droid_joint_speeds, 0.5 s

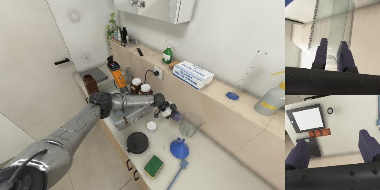R joints 103 49 -83 117 -65 104 -108, 409 -205 419, -17 1 -99, 0 100 1, 94. L joints 64 46 -81 65 134 -40 -74, 670 284 141, 42 -71 -57, 86 50 0, 22. Torso joints 528. Base. Head 51 43. Camera 212 65 754, 46 57 -68, 78 -63 0

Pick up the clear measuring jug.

[0.00, 0.00, 0.00, 0.00, 0.00, 0.00, 0.00, 0.00, 0.45, 0.24, -0.18, 0.48, -0.18, -0.01, 0.57, 1.00, 0.001, 0.000, 0.000, 0.000, 0.00, 0.00]
